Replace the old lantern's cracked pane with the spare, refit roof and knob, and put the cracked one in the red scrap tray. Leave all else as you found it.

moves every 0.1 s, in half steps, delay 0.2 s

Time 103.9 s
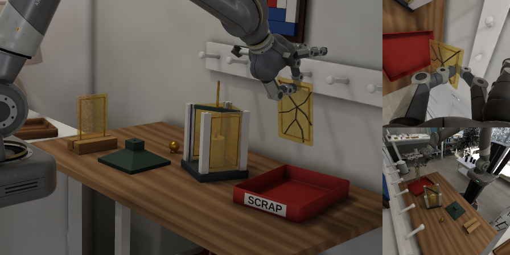C515 R567577619549568555547427549000t500510665i530624657m500526682r470625657e447489573

R517560514504494495500e544528509
R509544515
R504526511
R501510506
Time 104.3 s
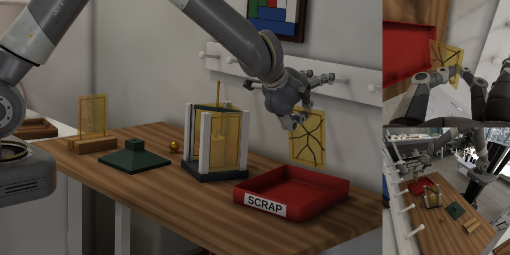C515 R573593621548564560540423550000t500510665i530624657m500526682r470625657e457495574

hold
R499500502
hold
hold
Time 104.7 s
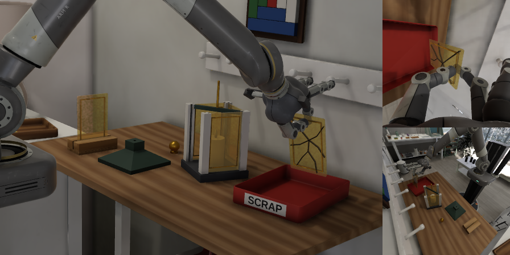C515 R574595622549564560540423550000t500510665i530624657m500526682r470625657e458496575

hold
R498512499
R498526499
R503542505499500502500
R510550513
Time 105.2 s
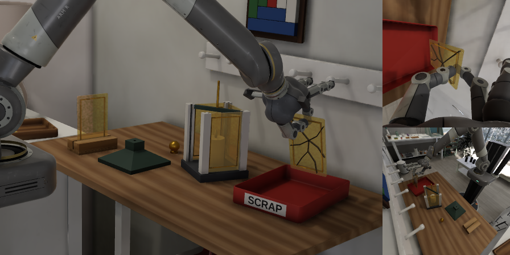C515 R573597622548564560540423550000t500510665i530624657m500526682r470625657e459497575

R517542524
R524526531
R522514530
R517508524
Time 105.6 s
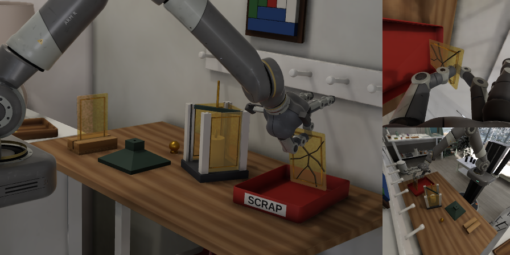C515 R576606626548565559541424550000t500510666i530624657m500526682r470625657e466502577

R513502515500500500500
R507500511
R503502505
hold
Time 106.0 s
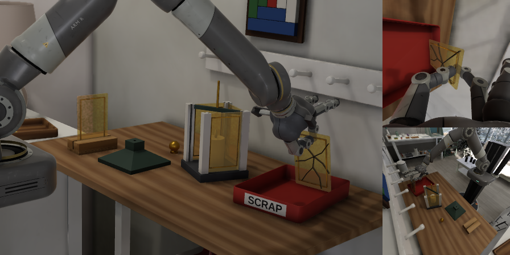C515 R580608630548565559541424550000t500510665i530624657m500526682r470625657e468505580

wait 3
Rt500501500m500494499
Rt500500501m500499500
Rt500498500m500501500
Rt500497500m500502499
